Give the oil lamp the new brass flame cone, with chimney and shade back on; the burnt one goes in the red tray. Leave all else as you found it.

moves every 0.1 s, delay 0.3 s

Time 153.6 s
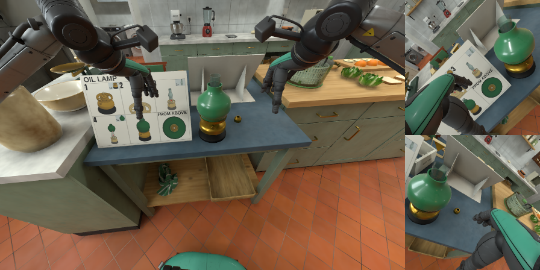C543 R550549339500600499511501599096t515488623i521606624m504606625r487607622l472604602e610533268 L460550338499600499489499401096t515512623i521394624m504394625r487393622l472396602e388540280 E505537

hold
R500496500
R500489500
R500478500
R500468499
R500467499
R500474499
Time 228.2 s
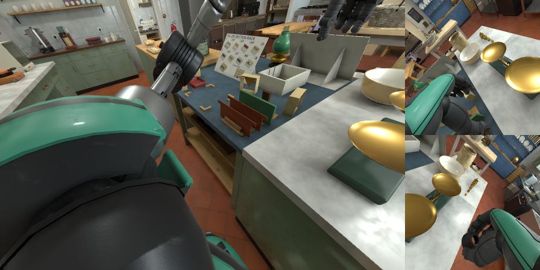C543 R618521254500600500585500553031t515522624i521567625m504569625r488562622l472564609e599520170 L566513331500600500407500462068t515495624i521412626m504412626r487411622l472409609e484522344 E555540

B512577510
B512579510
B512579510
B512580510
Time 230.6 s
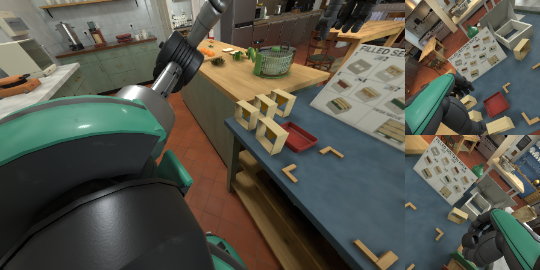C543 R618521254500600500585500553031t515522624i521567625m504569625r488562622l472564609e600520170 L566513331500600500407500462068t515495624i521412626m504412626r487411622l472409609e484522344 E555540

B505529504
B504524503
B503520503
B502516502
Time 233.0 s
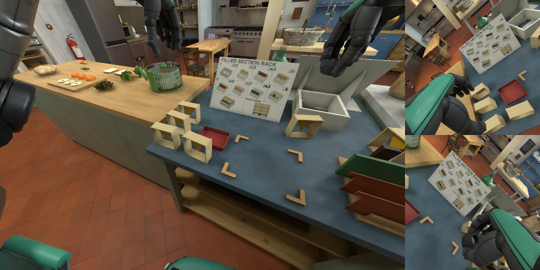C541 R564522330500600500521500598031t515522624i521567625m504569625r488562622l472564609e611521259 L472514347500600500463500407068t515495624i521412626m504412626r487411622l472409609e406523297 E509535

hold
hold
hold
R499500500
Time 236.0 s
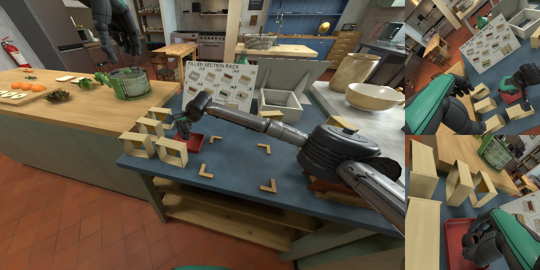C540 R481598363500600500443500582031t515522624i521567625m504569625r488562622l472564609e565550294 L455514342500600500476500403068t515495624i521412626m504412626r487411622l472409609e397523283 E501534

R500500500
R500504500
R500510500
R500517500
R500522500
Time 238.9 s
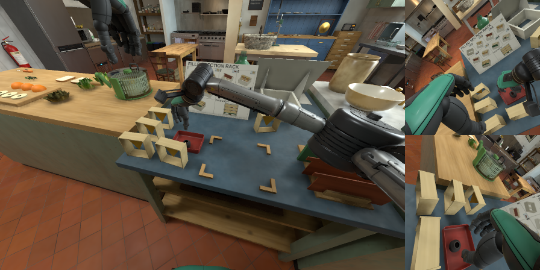C540 R481574355500600501443499582041t515518624i521574625m504575626r488576622l472577609e569541295 L455514342500600500476500403068t515495624i521412626m504412626r487411622l472409609e397523284 E501534

R500508497
R500508499
hold
hold
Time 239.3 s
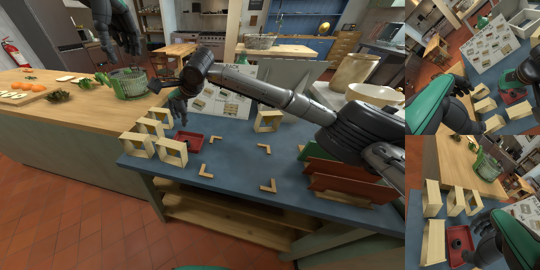C540 R481568350500600500443499582041t515518624i521574625m504575626r488576622l472577609e570538295 L455514342500600500476500403068t515495624i521412626m504412626r487411622l472409609e397523284 E501534

hold
hold
hold
hold
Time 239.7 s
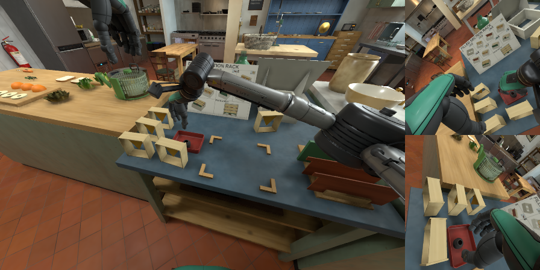C540 R481570350500600500443500582041t515518624i521574625m504575626r488576622l472577609e570539295 L455514342500600500476500403068t515495624i521412626m504412626r487411622l472409609e397523283 E501534

hold
hold
hold
hold
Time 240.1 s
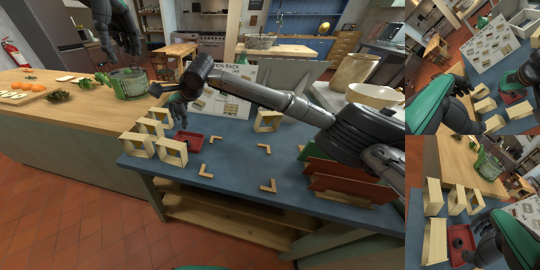C540 R481570350500600500443500582041t515518624i521574625m504575626r488576622l472577609e570539295 L455514342500600500476500403068t515495624i521412626m504412626r487411622l472409609e397523284 E501534

hold
hold
hold
hold
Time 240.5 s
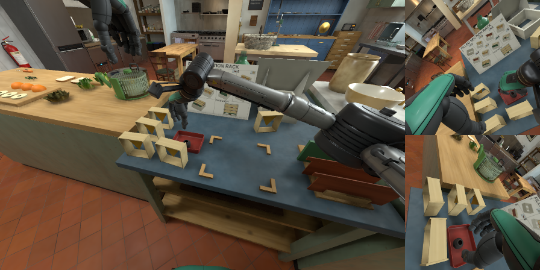C540 R481570350500600500443500582041t515518624i521574625m504575626r488576622l472577609e570539295 L455514342500600500476500403068t515495624i521412626m504412626r487411622l472409609e397523284 E501534

done
